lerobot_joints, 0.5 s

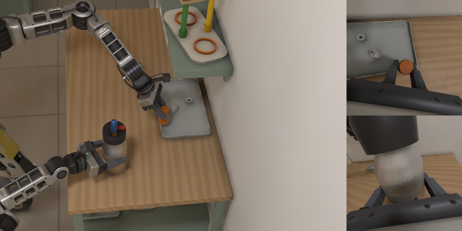R joints 38 19 -56 93 -147 20 8, 544 81 78, 62 77 -17, 78 -63 0, 81. L joints 96 45 -108 80 -109 54 52, 633 301 83, 54 7 -84, 14 -99 0, 28. Torso joints 325. Camera 998 -905 1475, -18 64 -74, 94 34 7
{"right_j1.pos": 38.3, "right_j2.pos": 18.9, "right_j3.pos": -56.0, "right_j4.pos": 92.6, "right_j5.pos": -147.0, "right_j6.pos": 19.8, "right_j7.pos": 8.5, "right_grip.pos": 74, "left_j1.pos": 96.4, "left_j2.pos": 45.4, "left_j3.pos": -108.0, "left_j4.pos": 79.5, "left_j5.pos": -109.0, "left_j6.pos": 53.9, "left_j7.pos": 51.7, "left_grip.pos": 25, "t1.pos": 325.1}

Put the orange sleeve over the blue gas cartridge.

{"right_j1.pos": 38.3, "right_j2.pos": 18.8, "right_j3.pos": -56.1, "right_j4.pos": 92.4, "right_j5.pos": -147.0, "right_j6.pos": 19.9, "right_j7.pos": 8.4, "right_grip.pos": 65, "left_j1.pos": 105.9, "left_j2.pos": 43.6, "left_j3.pos": -104.7, "left_j4.pos": 94.1, "left_j5.pos": -109.6, "left_j6.pos": 72.4, "left_j7.pos": 70.5, "left_grip.pos": 18, "t1.pos": 326.6}
